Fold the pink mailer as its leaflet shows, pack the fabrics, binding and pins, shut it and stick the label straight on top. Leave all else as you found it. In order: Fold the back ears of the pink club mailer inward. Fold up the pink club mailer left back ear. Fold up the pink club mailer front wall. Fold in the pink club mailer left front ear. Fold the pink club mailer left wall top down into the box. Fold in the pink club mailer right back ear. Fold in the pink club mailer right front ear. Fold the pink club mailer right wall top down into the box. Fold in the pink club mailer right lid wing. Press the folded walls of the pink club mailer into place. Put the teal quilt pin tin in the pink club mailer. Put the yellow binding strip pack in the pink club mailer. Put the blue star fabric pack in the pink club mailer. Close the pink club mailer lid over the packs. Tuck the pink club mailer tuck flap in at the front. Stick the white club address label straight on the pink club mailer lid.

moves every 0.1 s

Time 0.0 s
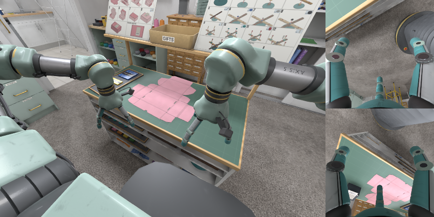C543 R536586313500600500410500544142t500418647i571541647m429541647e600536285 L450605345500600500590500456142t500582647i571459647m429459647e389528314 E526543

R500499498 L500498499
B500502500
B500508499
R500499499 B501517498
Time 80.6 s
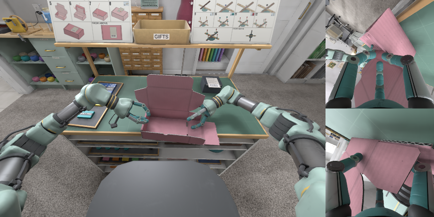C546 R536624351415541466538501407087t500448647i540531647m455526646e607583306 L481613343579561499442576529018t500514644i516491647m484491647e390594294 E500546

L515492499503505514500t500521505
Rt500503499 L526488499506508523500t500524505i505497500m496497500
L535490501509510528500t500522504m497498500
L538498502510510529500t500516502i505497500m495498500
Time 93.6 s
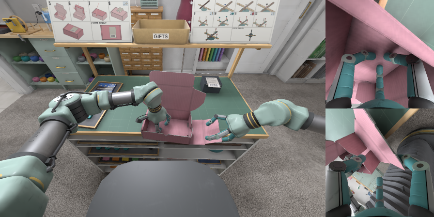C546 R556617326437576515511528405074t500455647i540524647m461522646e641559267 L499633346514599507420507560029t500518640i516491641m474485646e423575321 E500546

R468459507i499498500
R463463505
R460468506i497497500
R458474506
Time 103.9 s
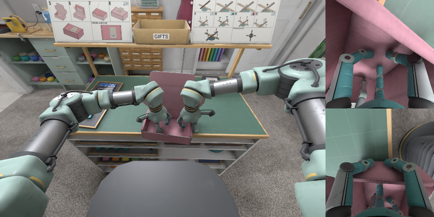C546 R537630343511599506439512422030t500477645i518508644m477513646e592545319 L499633346514599507420507560036t500523643i521488643m474485646e424574321 E500546

Ri478490487m526485485
Rt500518491i479492487m528484483
R499500500499499499500t500519490i479493486m530483480
R498499500t500519489i478493485m529483479
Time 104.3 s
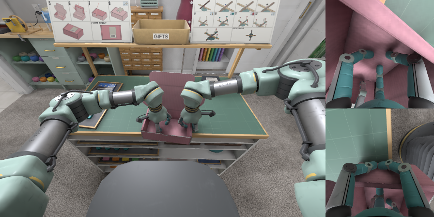C546 R537630342512599506439512422006t500487641i507498638m488507641e592545319 L499633346513599507420506560036t500524643i521488643m474485646e424574321 E500546

Rm522487483
Rt500514491
hold
hold
Rm522488484
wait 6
R498496500501499505500
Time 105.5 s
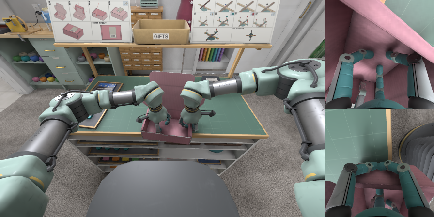C546 R537631342512599505439512422005t500488641i506498637m488506641e591545319 L499633346513599507420506560036t500524643i521488643m474485646e424574321 E500546

R500495500502498510500
R502494500502498515500
R503492499502498516500
R503492500502499512500i483496488m523487483
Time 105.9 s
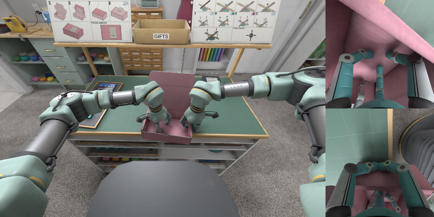C546 R538630342497600507439504421005t500489640i506498637m487507642e600548315 L499633346513599507420507560036t500524643i521488643m474485646e424574321 E500546

Rm523487482
R501494500501500503500 L498514498
hold
hold
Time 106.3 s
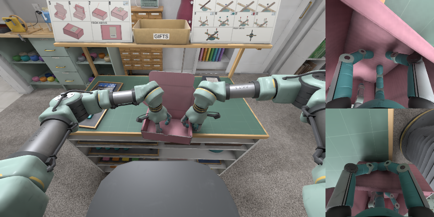C546 R538629342493599508439502421005t500489640i506498637m487507642e604549312 L499633346514599507420507560036t500523643i521488642m474485646e424574321 E500546

hold
R500498500500500498500
R500499500500500495500
R499501500499500494500
R499501500499500493500
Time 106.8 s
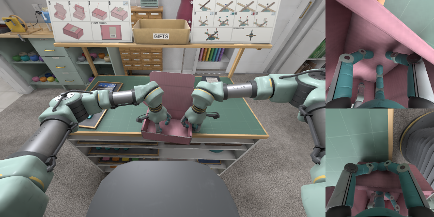C546 R538630342497600508439504421005t500489640i505498637m487507642e602549314 L499633346514599507420507560036t500523643i521488643m474485646e424574321 E500546

R498502500499501493500
R498504500499500493500
R499504500500500495500
hold
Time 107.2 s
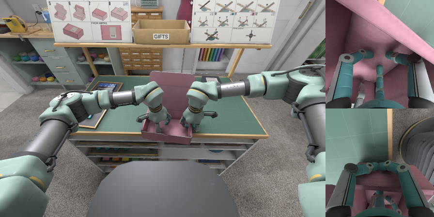C546 R538631342503600507439507421004t500489640i506498637m488507641e597548316 L499633346514599508420506560036t500523643i521488643m474485646e424574321 E500546

hold
R499502500
R499501500
R499500500499500500500
R500499500499500501500t500511494i485497490m521488485
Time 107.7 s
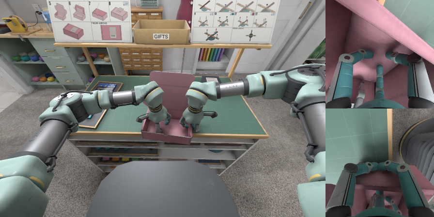C546 R538631342504600507439508421005t500489640i506498637m488507641e597547317 L499633347514599507420506560036t500523643i521488642m474485646e424574321 E500546

R500499500499500502500t500508496i488498493m518490488
R500498500500499503500t500503498i493501497m512493492
R500497501500499504500t500501499i496501499m510495494
R500497501500499504500t500499501i501504502m506497497
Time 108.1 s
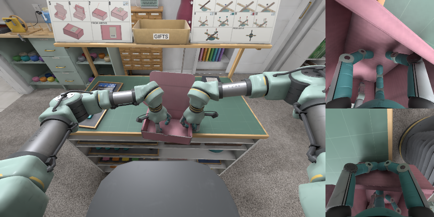C546 R538630342501600507439506421006t500488641i506498638m487507642e599548316 L499633346514599507420506560036t500523643i521488643m474485646e424574321 E500546

R500496501500500504500t500492504i510509506m497502502
R500496501500500504500t500487505i516513508m491505504
R500496501500500505500t500487504i516513507m490505504
R500497500500499505500t500489503i512510504m490506503
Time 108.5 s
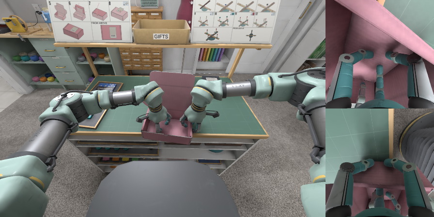C546 R538629343496600507439503421033t500475646i521511646m479512646e601548314 L499633346514599507420507560036t500523643i521488643m474485646e424574321 E500546

R500497500500499504500t500495501m494503501
Ri502502500
R500498500
hold
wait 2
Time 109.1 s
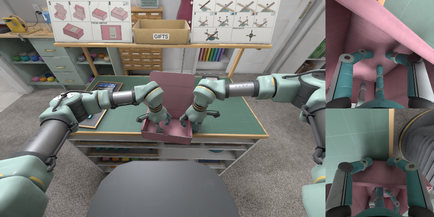C546 R538629343493600507440501420041t500471647i524514646m475514646e603549313 L499633346514599507420506560036t500523643i521488643m474485646e424574321 E500546

R500481498
R499464495
R499448493
R499447492499502502500
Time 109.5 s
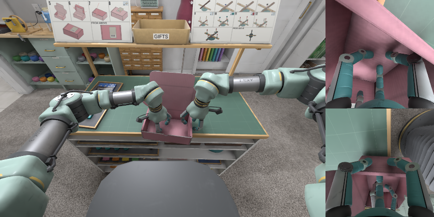C546 R538620342493600507439501420041t500471647i524514646m475514646e604544312 L499633346514599507420506560036t500523643i521488643m474485646e424574321 E500546

R498460495496509510500t500505499i495497499m505497499
R496476498493517519500t500503500i498499500m503499500e526508483
R495489499491523526500t500505498i494497498m506497498e533526479
R496494500490526530500t500512496i486492494m515492494e535531475
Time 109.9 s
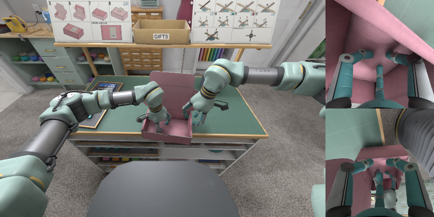C546 R536609340477597503429486430034t500475646i521513646m478513646e612543307 L499633346514599507420507560036t500523643i521488643m474485646e424574321 E500546

R496496500490527531500t500501500i499499500m502499500e535536472 Le499511497
R497497500490527531500t500507498i492495497m508495497
R498498499490527530500t500497503i504502504m496502504
R498499498490527530500t500502500i497498500m503498500
